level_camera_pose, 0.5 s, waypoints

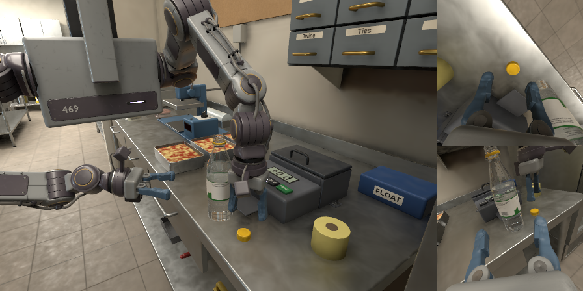R -125 286 504, 99 12 5, 5 0 -100, 72. L 56 305 431, 0 100 0, -87 0 49, 52. Base. Camera 1283, -1 35 94, 100 2 0
R469571376599512505505500400072 L514576358500600500413500549052 B500500500

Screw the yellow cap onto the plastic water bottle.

L513590359
